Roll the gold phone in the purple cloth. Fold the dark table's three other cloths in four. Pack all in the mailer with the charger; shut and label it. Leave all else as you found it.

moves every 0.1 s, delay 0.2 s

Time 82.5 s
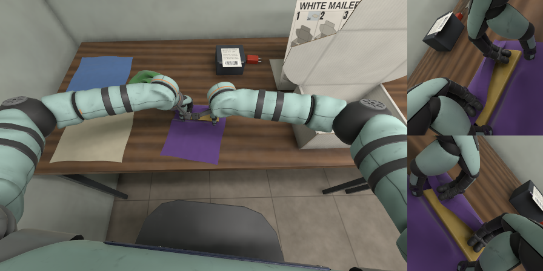C562 R507636340501599485492515599024t513521604i518558605m504558605e578575297 L481636344494599486459485410024t513479604i518443605m504442605e407576300 E506554

R500496500
R501494502 Li500499500
R502493506
R502493509 Li500499499
R503495511
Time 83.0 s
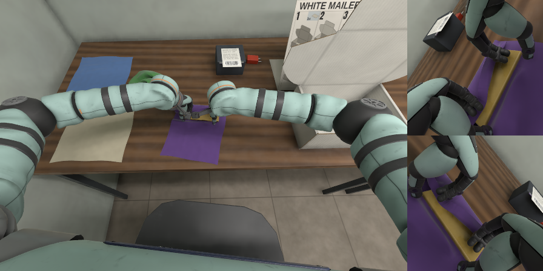C562 R508634341501599485492515599024t513521604i518558605m504558605e578574297 L481636344494599486459485410024t513479604i518443606m504442605e407576301 E506554

R505498513
R505498515
R505498514
R504500511
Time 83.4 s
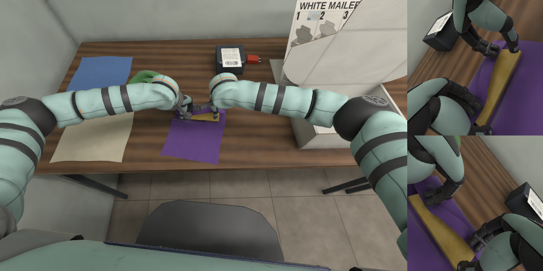C562 R509633347501599485492516598024t513521604i518558605m504558605e577573298 L481636344494599486459485410024t513479604i518442605m504442605e407576300 E506554

R503502508
R501503505
R501504502
hold
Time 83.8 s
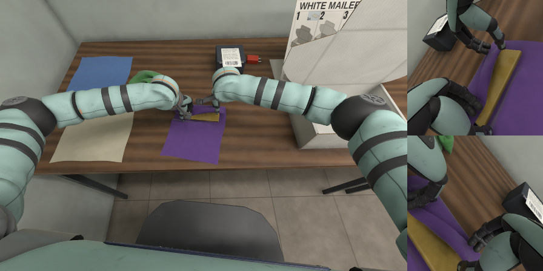C562 R510634352501599485492516598024t513521604i518558605m504558605e576573298 L481636344494599486459485410024t513479604i518442605m504442605e407576300 E506554

hold
hold
Li499500501
R500499499
hold
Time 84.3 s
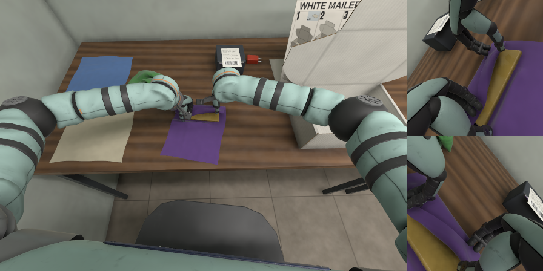C562 R510635352501599485492515599024t513521604i518558605m504558605e575574298 L481636344494599486459485410024t513479604i517443606m504442605e407576301 E506554

hold
R501500499
Li501499500
R500499498
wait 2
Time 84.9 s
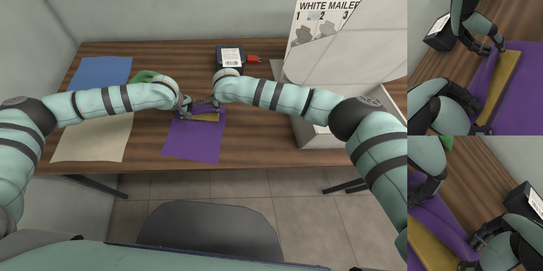C562 R510636352501599485492515599024t513521604i518558605m504558605e575574298 L481636344494599486459485410024t513479604i517443606m504442605e407576301 E506554

Li500499500
R500499498
R500499496m499500500
R500499493
R499499490 Li500499500
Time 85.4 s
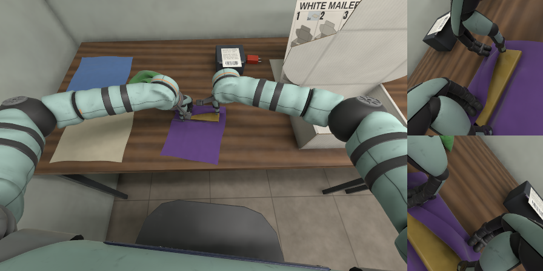C562 R510636352501599485492515599024t513521604i518558606m504558605e575574298 L481636344494599486459485410024t513479604i518442605m504442605e407576300 E506554

R499498489
R499498488
R499498489m501500500
R499498489
